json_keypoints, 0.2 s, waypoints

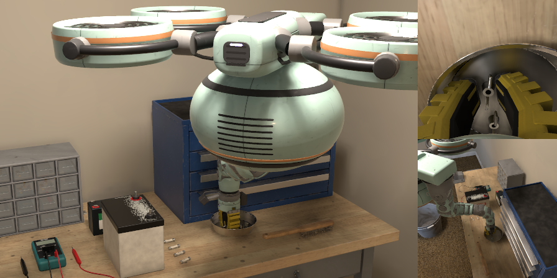R 395 217 929, -1 -1 -100, 70 71 -1, 19. Camera -1219 -326 1754, 89 34 -30, 35 -93 0
{"arm": {"points": [396.1, 218.4, 1049.0, 381.6, 203.6, 929.2, 408.7, 231.2, 928.8]}}

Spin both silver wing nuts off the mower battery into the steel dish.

{"arm": {"points": [395.9, 218.4, 1049.0, 382.0, 204.2, 929.2, 407.9, 230.6, 928.7]}}
